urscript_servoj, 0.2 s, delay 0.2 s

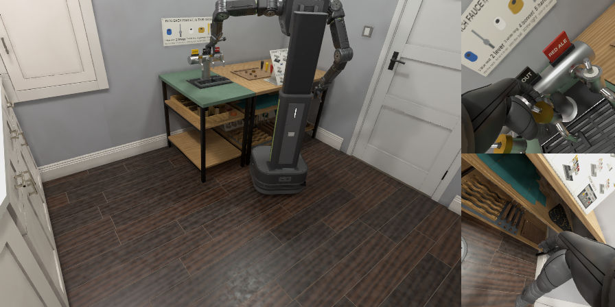R joints -40 13 0 83 1 -11 -2, 163 -298 723, -7 -19 -98, 99 13 -10, 81, tips 13 -10 103, 18 89 104, 3 90 105, -11 90 102, -24 88 86. L joints 53 84 -91 87 45 -28 68, 435 568 992, -1 -1 -100, -86 -50 2, 39, tips 13 -14 104, 20 -65 106, 6 -65 105, -9 -34 55, -18 -33 50. Torso joints 926. Base. Camera -1842 671 1515, 83 -11 -55, -10 -99 5
servoj([-0.6936, 0.2201, 0.0035, 1.4539, 0.0235, -0.1992, -0.0352]) # right
rq_move(0) # right
set_thumb([0.013, -0.010, 0.103]) # right
set_index([0.018, 0.089, 0.104]) # right
set_middle([0.003, 0.090, 0.105]) # right
set_ring([-0.011, 0.090, 0.102]) # right
set_little([-0.024, 0.088, 0.086]) # right
servoj([0.9218, 1.4736, -1.5818, 1.5115, 0.7850, -0.4816, 1.1796]) # left
rq_move(133) # left
set_thumb([0.013, -0.014, 0.104]) # left
set_index([0.020, -0.065, 0.106]) # left
set_middle([0.006, -0.065, 0.105]) # left
set_ring([-0.009, -0.034, 0.055]) # left
set_little([-0.018, -0.033, 0.050]) # left
set_torso([0.926])
set_base([0.000, 0.000, 0.0000])

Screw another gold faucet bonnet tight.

servoj([-0.6919, 0.2192, 0.0034, 1.4512, 0.0229, -0.1982, -0.0356]) # right
servoj([0.9690, 1.2997, -1.5286, 1.4787, 0.7385, -1.1654, 1.9508]) # left
set_thumb([0.012, -0.013, 0.104]) # left
set_index([0.020, -0.064, 0.106]) # left
set_little([-0.017, -0.033, 0.050]) # left
